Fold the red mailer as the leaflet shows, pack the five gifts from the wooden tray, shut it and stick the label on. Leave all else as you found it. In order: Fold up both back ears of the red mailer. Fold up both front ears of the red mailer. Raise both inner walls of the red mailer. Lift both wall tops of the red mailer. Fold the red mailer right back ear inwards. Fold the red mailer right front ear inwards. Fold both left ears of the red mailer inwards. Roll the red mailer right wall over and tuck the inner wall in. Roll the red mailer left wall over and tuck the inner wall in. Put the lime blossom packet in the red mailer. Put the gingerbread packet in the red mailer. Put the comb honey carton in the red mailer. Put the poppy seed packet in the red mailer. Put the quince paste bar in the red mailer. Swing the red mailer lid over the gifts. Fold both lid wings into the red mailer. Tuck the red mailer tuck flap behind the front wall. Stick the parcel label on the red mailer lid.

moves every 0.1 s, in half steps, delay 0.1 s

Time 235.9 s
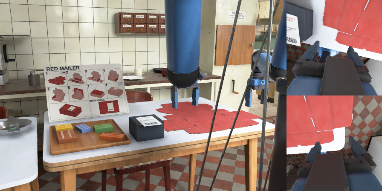C513 R638584555500600500591500541094e622531477 L543575518500600500591500541094e526528441

hold
B502498498
B507494494
B514489489
R502504504 B520483485
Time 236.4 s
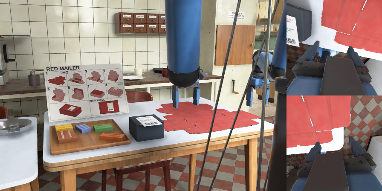C513 R640584556500600500592500540094e624531478 L545575521500600500592500539094e527528443

B525478480
B529475477
B531474475
B532473475
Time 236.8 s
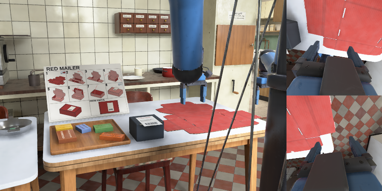C513 R654585567500600500594500534094e632531488 L557575538500600500594500534094e533528459

B531474475
B528476477
B524479480
B520483484
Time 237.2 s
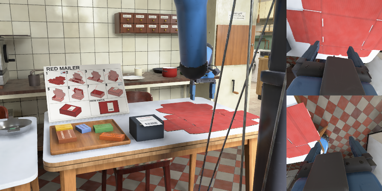C513 R671585578500600500596500527094e643531501 L572575556500600500596500526094e543527480

B514489489
B507495494
hold
hold
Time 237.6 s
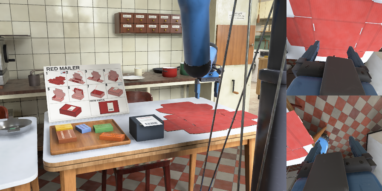C513 R678585581500600499597500524094e649531507 L579576563500600500597500524094e548527489

hold
hold
hold
R471506515500498500460 L470510503500498500460
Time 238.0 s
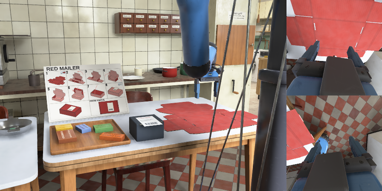C513 R678584581500600500597500524094e648531507 L578575562500600500597500524094e548527489

R435508525502496501460 L435520504502496501460
R413508533504496501460 L413526506504496501460
R402510536504496501460 L401528506504494501500
R399512539504494501460 L397530508504494501460
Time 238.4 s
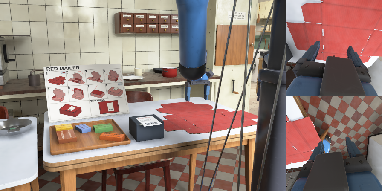C513 R663587587499600502596500526066e645531508 L563580563500600502596500526085e543529486

R399514542504494501460 L399532509504494501460
R401514540504494501460 L400532508503494503460
R401514540504494501470 L401532509503494503460
R401518540505494504500 L403538508504494501466
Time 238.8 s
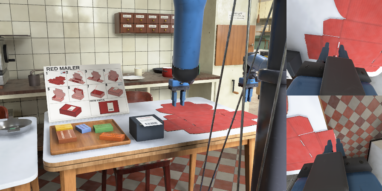C513 R641590596499600504595499531009e639529513 L541587566499600504595500531027e536531483

R407526536505494504500 L410544506504496501500
R442538521 L444548504503496503500
R478544510 L479544503
R497528503 L497526500
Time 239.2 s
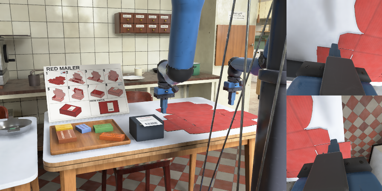C513 R624597603498600506594500534000e634526520 L525597567498600506594499534000e531531484

hold
hold
hold
hold
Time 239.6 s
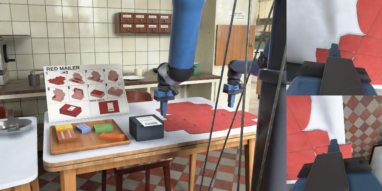C513 R624599603497600506594500534000e634525521 L525599567498600506594500534000e531531484

hold
R497514500 L503514503
R494528500 L505526504
R494524500 L505524504
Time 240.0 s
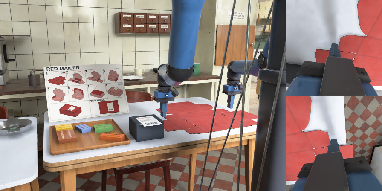C513 R624602603497600506594500534000e633525521 L525602567498600506594500534000e531530484

R496514499 L506516502
R491506495 L509508502
R488502495 L510502504
R491496498 L510498504
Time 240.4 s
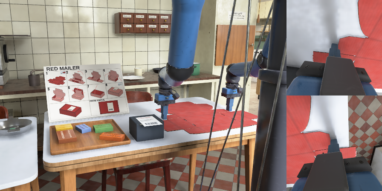C513 R622605602498600506594500534000e633525522 L526604568497600506594500534000e531530486

R496490499 L509492502
R494486498 L507486504
R493484496 L506482502
R491478495 L509476502
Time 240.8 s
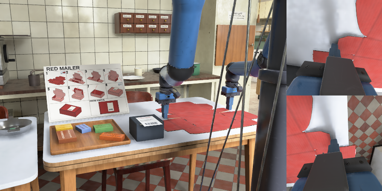C513 R622602603498600507594499534000e633525521 L527602568497600506594501534000e532530486

R488472495 L513470503
R481464491 L520462507
R471456488 L528456511
R459456483 L542454516
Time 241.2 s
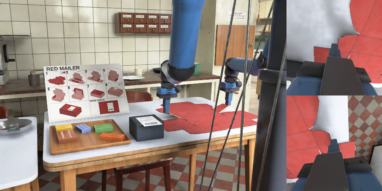C513 R620595602499600507594499534000e632526519 L529595569497600506594501534000e532530486

R449460479 L552458519
R439474476 L562470523
R433486476 L568486525
R433502476 L568506525
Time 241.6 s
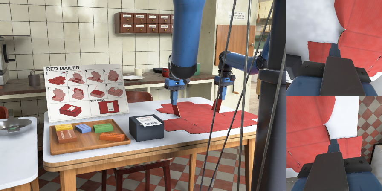C513 R608587597498600507594499534000e629527516 L540586573497600506594501534000e535529489

R438518477 L564524524
R449536482 L551544518
R461546487 L538548517
R475546492 L525548511
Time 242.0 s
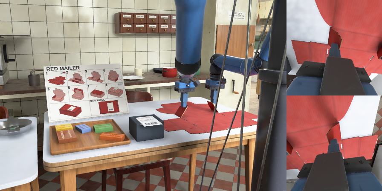C513 R595592593498600506594500534000e625528514 L553592578497600506594500534000e540526495

R487544494 L514544505
R494536498 L507534501
R498524499 L503524500
R498506499 L503506500
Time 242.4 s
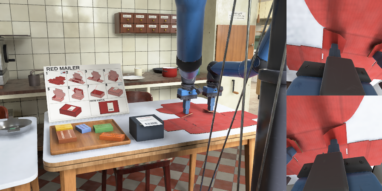C513 R593600592498600506594500534000e623527515 L556600579498600506594500534000e542523499

R498488499 L502486501
R500454500 L498454499
R510424501 L491426495
R538418502 L470420476
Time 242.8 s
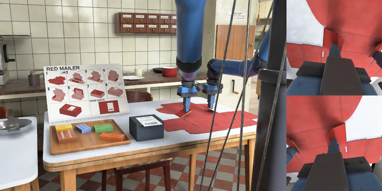C513 R592597592498600506594500534000e624528514 L556597579498600506594500534000e542524498

R566432497 L452430455
R584456480500500500500 L449456431
R591478463 L456480411502500501500
R593494449503500500500 L462496400
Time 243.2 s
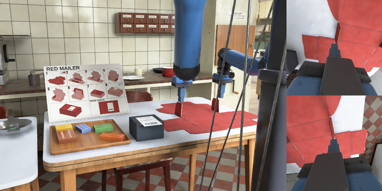C513 R607582589497600507594501534000e629530510 L546582567498600507594500534000e538529487

R593504443 L468504397502500501500
R590508440 L472508396
R585512439 L476512397
R576522431497500497500 L489522397497500500500
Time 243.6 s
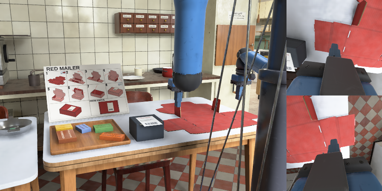C513 R627583576496600508594500534000e636534494 L539583545497600509594499534000e534535463

R563534422493500496500 L503534399493500499500
R549546418491500495500 L517544405489500498500
R537554421488500495500 L524552418487500497500
R523554446491500495500 L518554446491500495500
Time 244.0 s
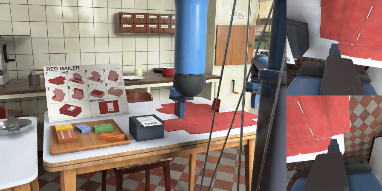C513 R640591559499600503594500534000e638536479 L541591523498600503594500534000e532535443

R510548477 L507548477
R502528494498500499500 L502528494
hold
L500500500
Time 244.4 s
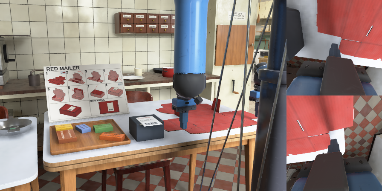C513 R642599554500600500594500534000e637536474 L542599518500600500594500534000e531534439

R500500500
hold
R500502500 L502502501
R500514500 L506514502499500502500
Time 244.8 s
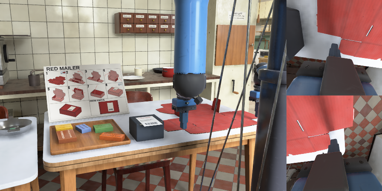C513 R642599554500600500594500534000e637536474 L542599518500600500594500534000e531534439

R500526500 L510526501
R497524500 L510524501
R496516499 L507516501
R493506496 L509508502
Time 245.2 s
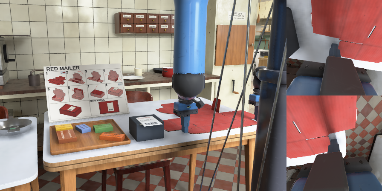C513 R642604554500600500594500534000e637536474 L544604518500600500594501534000e531535440

R488500495 L510500504
R491496498 L510496504
R494492498 L506492502
R495486496 L506486502
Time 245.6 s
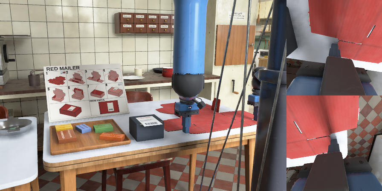C513 R640604553501600500594499534000e638536474 L545604518499600499594501534000e530535441

R494482495 L507480504
R491478495 L509474505
R488472495 L512470505
R483464493 L519462509
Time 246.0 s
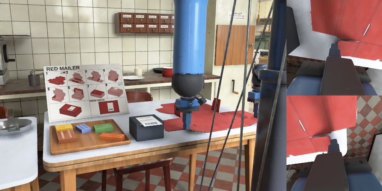C513 R640599553501600501594499534000e638536473 L546600519499600499594501534000e530535441

R472456489 L526454512
R461456484 L541454517
R449460479 L552458522
R439472476 L563470526
